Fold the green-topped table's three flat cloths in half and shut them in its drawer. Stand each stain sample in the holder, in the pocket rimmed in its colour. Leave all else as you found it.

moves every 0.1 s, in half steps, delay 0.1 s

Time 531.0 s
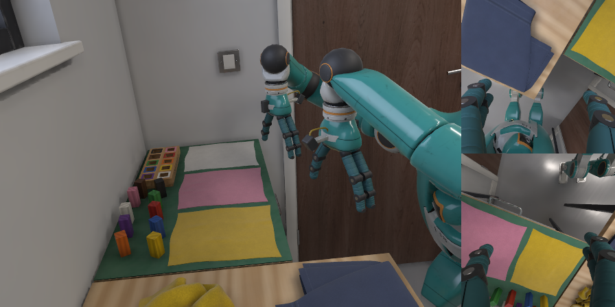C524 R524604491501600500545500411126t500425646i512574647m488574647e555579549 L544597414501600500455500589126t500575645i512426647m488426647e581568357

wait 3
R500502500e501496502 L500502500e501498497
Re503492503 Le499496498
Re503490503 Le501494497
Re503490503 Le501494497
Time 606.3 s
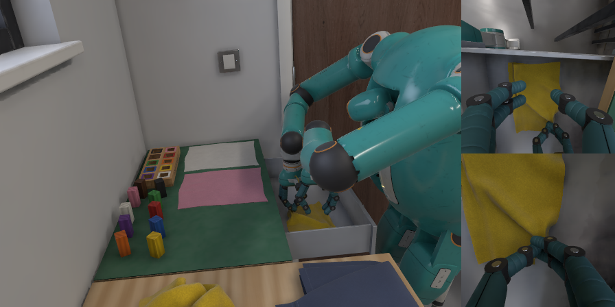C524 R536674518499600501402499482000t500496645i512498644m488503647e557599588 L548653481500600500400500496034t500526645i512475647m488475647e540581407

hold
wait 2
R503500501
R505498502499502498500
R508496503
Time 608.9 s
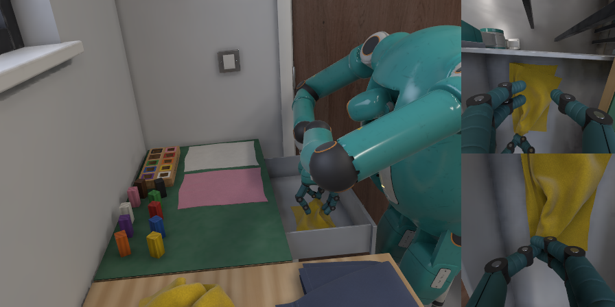C524 R558668525517598501402517495000t500496645i512498644m488503647e564599597 L549653481500600500400500496034t500526645i512475647m488475647e540581407

hold
R497502499
R495502498
R490502498499502503500
R486504497500502504500
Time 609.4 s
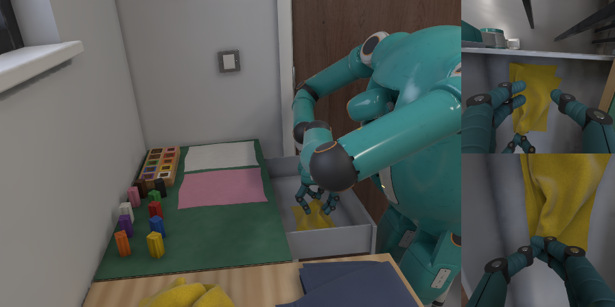C524 R558668524517599501402517496000t500496645i512498644m488503647e564599596 L549653481500600500400500496034t500526645i512475647m488475647e540581407

R483506496501500506500
R481508495501500506500
R476510495499500507500
R473510494499500509500
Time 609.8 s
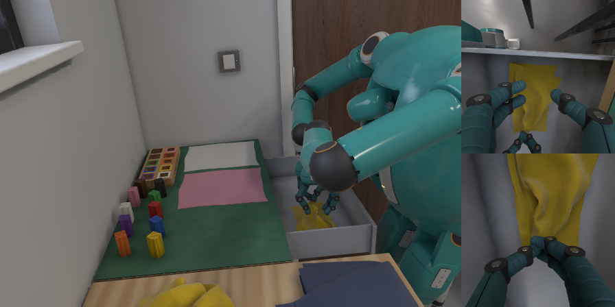C524 R554669524513599501401513496000t500496645i512498644m488503647e563599595 L549653481500600500400500496034t500526645i512475647m488475647e540581407

R474510496499500509500
R475512498499500509500
R481516502499502509500e497500499
R487518505501502508500
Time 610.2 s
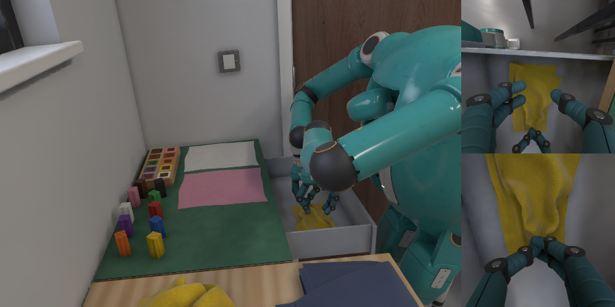C524 R548672523507600500400507496000t500496645i512498644m488503647e563600594 L549653481500600500400500496034t500526645i512475647m488475647e540581407

R491520510501502506500
R495518509500504504500
R498516510500504504500
R499514507500502504500
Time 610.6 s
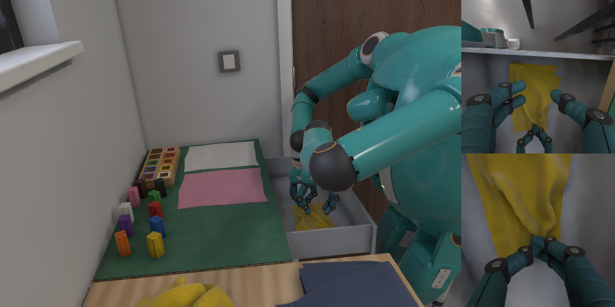C524 R546676524502600500400502499000t500496645i512498644m488503647e564601595 L549653481500600500400500496034t500526645i512475647m488475647e540582407

R500510504
R499506503
hold
hold
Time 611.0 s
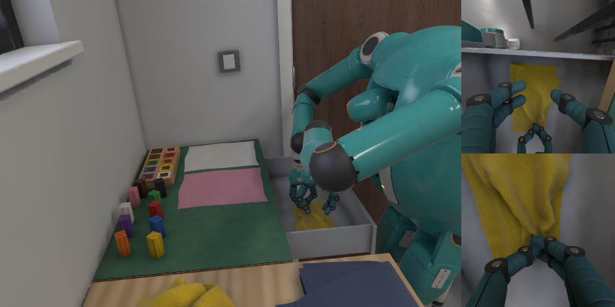C524 R546678525501600500400501499000t500496645i512498644m488503647e565601595 L549653481500600500400500496034t500526645i512475647m488475647e540582407

R501500502
hold
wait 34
R502498499
R504494500
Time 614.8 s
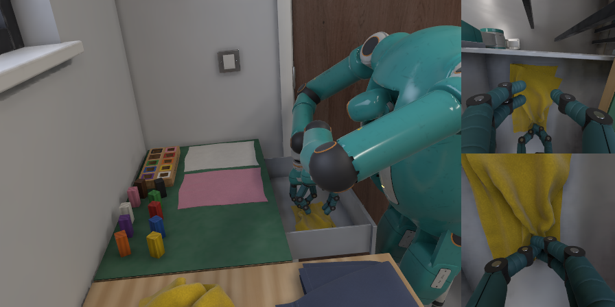C524 R546678526501600500400501499000t500496645i512498644m488503647e565601596 L549653481500600500400500496034t500526645i512475647m488475647e540582407

R505490502499500498500
R508484503500500496500
R512480502500500496500
R514478503499500494500
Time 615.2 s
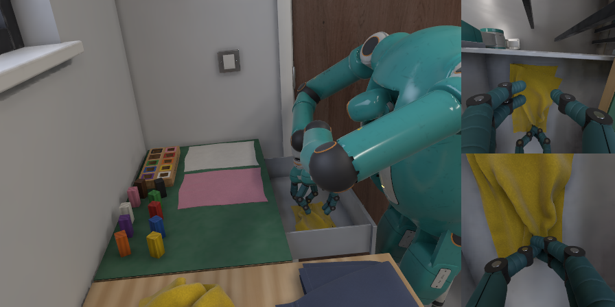C524 R547676526502600500400502499000t500496645i512498644m488503647e565600596 L549653481500600500400500496034t500526645i512475647m488475647e540582407

R517478504501502491500
R520480507501502491500
R525488507501502491500
R529494507502502488500
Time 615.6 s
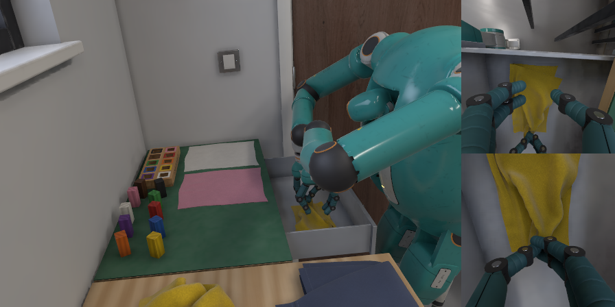C524 R551671527507600500400507500000t500496645i512498644m488503647e565598598 L549653481500600500400500496034t500526645i512475647m488475647e540582407

R530494509501502487500
R530494509501502487500
R528496510502502488500
R525498507501502491500
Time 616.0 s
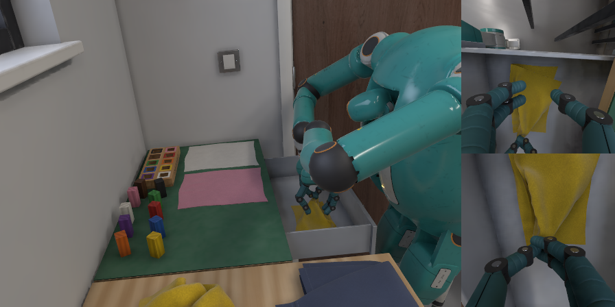C524 R558669529516599501401516501000t500496645i512498644m488503647e566597600 L549653481500600500400500496034t500526645i512475647m488475647e540582407

R520498507501502491500
R515498505
R510498504500500496500i500492496m500492496
R508498503500500496500
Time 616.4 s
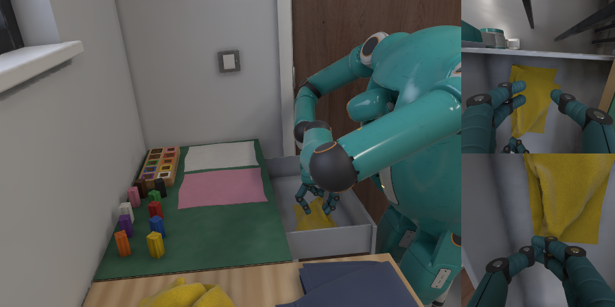C524 R562669530522598501402522503000t500499643i512499644m488497644e567597601 L549653481500600500400500496034t500526645i512475647m488475647e540582407

Rt500501500i500502501m500503501
Rt500500501
Rt500501500m500503501
Rt500499500i500501501m500503501
Rt500498501i500502501m500504501
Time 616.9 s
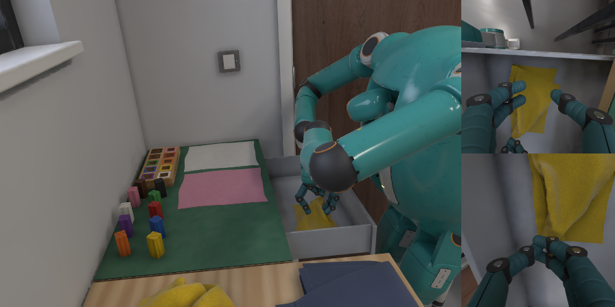C524 R563669531524597501403524503000t500498644i512501645m488500645e568597601 L549653481500600500400500496034t500526645i512475647m488475647e540582407

Rt500499501i500501501m500503501
Rt500501500i500501500m500501500
Rt500499501m500502501
Rt500496501i500502501m500504501
Rt500497501m500503501
Rt500498501i500501501m500502501
Rt500501499i500499500m500500499
Rt500500499m500501500
Rt500499500i500500501
Rt500504498i500497498m500498499
Rt500505498i500496498m500497499
Rt500504498i500497498m500498499
Rt500504498i500497499
Rt500503498i500498499m500499499
Ri500497499
Rt500504498m500498499
Rt500506497i500495498m500497499
hold
Rt500505498i500496499m500498499
Rt500504498i500497499
Rt500503499i500498500m500499500
Rt500501499i500499499m500501500
Rt500501500i500499500
Rt500500499i500500499m500501500
Rt500503498i500498499m500499499
hold
Rt500508496i500494498m500495498
Rt500509496i500493497m500495498
Rt500507497i500494498m500496498
Rt500503499i500498500m500499500
Rt500501499i500499500m500501500
Rt500499500i500501500m500502501
Rt500499500i500501500
Rt500503499i500498499m500499500
Rt500504498i500497499m500498499
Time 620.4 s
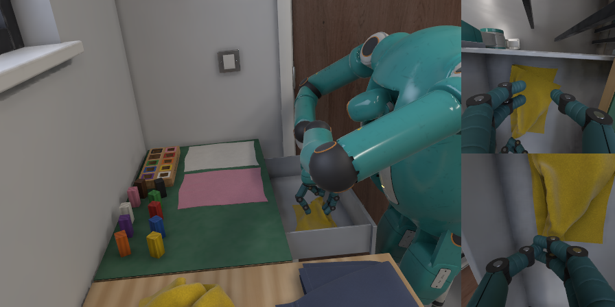C524 R563669531524597501403524503000t500499644i512501645m488500645e568597601 L549653481500600500400500496034t500526645i512475647m488475647e540582407

Rt500503498m500499499
Rt500501500i500499500m500501500
Rt500502499i500498499m500499499
Rt500503498i500497499
Rt500502499i500498499m500499500
Rt500503499i500497499m500499500
Rt500504498m500498499
Rt500501500i500499500m500500499
Rt500499500i500499500m500501500
Rt500501499
Rt500500499i500500499m500501501
Rt500493501i500507501m500508501
Rt500485502i500515502m500516502
Rt500482502i500517502m500519502
hold
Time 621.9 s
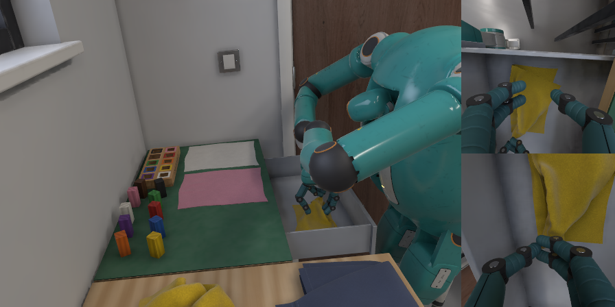C524 R563669531524597501403524503000t500496643i512505645m488503644e568597601 L549653481500600500400500496034t500526645i512475647m488475647e540582407

hold
hold
hold
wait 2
R497498499501500502500 L498504501t500496500i500505500m500506500
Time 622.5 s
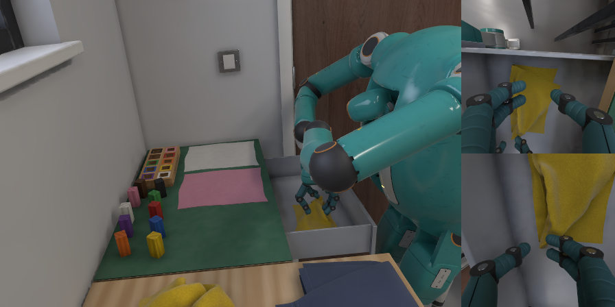C524 R563669531524597501403524503022t500480645i512519647m488519647e568597601 L549653481500600500400500496034t500526645i512475647m488475647e540582407

R496496500 L497508499
R493494499500500504500 L496512500500502500500t500496500i500505500
R488492498499500507500 L493518499t500500501i500501500m500501500
R482490499499500507500 L493524499500504500500t500495499i500504499m500504499
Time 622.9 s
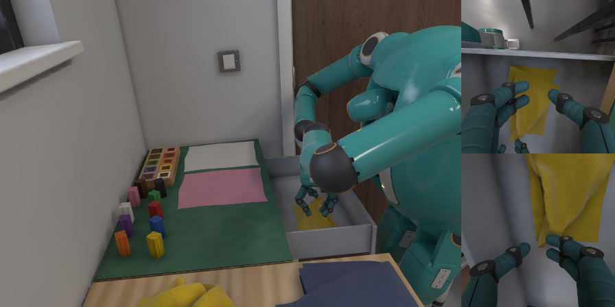C524 R562668530521598501402521503022t500480645i512519647m488519647e567597601 L548655481500600500400500497025t500522645i512480647m488480647e540582407

R478492500499500509500 L492526497t500497500i500502500m500501500
R474498500500500511500 L490528498499504498500t500494498i500504499m500505499
R471502499500500511500 L490530496t500501500i500499500m500499500
R470508500499500513500 L490528498500502500500t500501500i500499500m500499500
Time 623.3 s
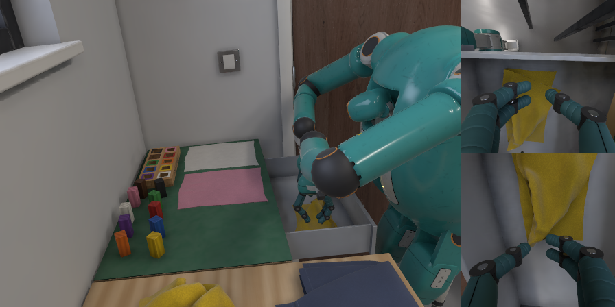C524 R558667530516599501401516503022t500480645i512519647m488519647e567596601 L546660480501600500400501499019t500519645i512482646m488482646e541585408

R470510500499500513500 L488528498500502500500t500502501
R470512500499500513500 L488528498499504498500
R469512498499500513500 L490528498501504497500
R474516500500500511500 L490530498
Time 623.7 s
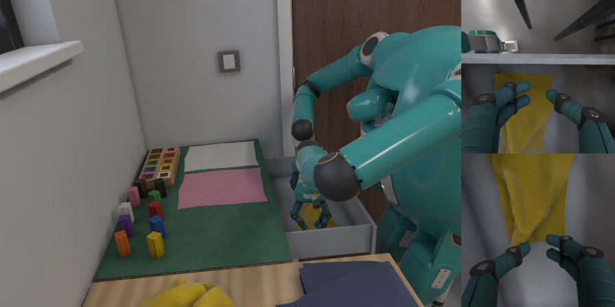C524 R550669530505600500400505503022t500480645i512519647m488519647e567596601 L544667480502600500400502502021t500520645i512481646m488482646e542587408

R478520500499500509500 L492530497
R487524499 L496530500
R492526501e499506494 L496528500499500498500
R496524500501500502500e498504494 L498524501
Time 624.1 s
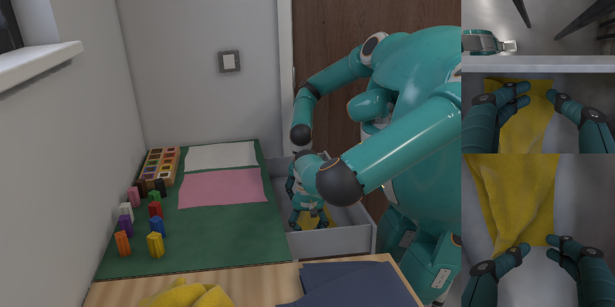C524 R546673530500600500400500503022t500480645i512519647m488519647e567598600 L542673479503600500400503502022t500520645i512481646m488482646e544591408

R496518500 L499518498
R499512498 L499512498
R500508500 L498508501
hold
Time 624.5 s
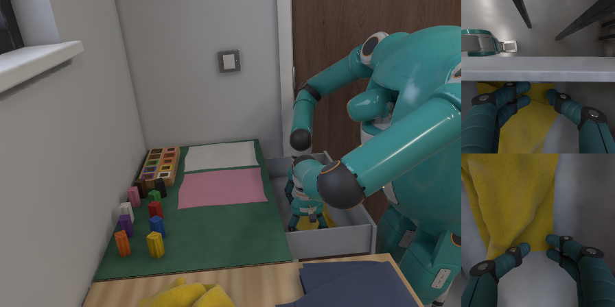C524 R545677530499600500400499503022t500480645i512519647m488519647e567599599 L542677479503600500400503502022t500520645i512481646m488482646e545593409

hold
hold
R500502500 L500500500
L500504500
R500504500 L500506500
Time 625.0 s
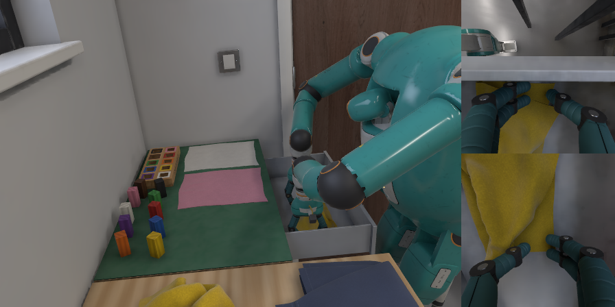C524 R545678530499600500400499503022t500480645i512519647m488519647e567599599 L542677479503600500400503502022t500520645i512481646m488482646e545593409

R500506500 L500506500
R500506500 L500504500
R500504500 L502506499
R500504500 L502506499
